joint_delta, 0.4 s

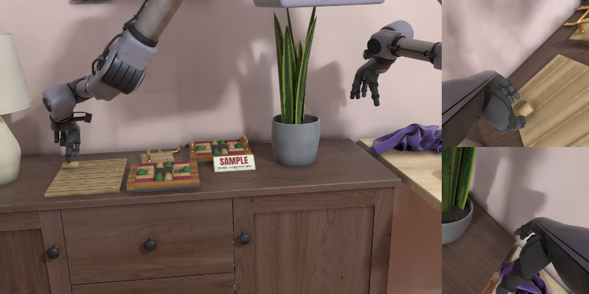R joints -37 28 137 9 -61 23, 301 -328 185, 0 1 -100, 100 0 0, 96, tips 15 -12 123, 26 105 124, 5 106 125, -16 106 122, -40 102 103. L joints 14 33 60 50 -43 -40, 503 556 49, 3 13 -99, -98 21 -1, 36, tips 15 -21 124, 23 -73 125, 5 -73 126, -11 -40 66, -27 -37 59. Torso joints 599. Base. Camera -1003 505 499, 92 -26 -29, -28 -96 -3

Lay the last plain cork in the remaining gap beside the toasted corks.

R500501500501500501500 L507493489480504507500t500500500i500500500m500501500r500500500l500500500 B500500500
